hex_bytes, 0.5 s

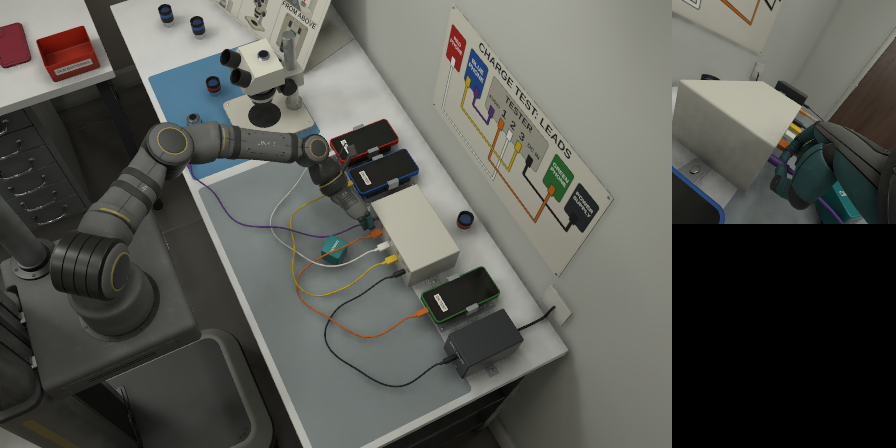R 73 1261 725, 36 93 -4, 45 -21 -87, 0, tips 14 31 90, 15 46 93, 6 38 53. Base. Camera 1300, 0 87 50, 100 0 0

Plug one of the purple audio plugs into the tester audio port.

8087F181280D808818FFF800800800800800800800800800800800800
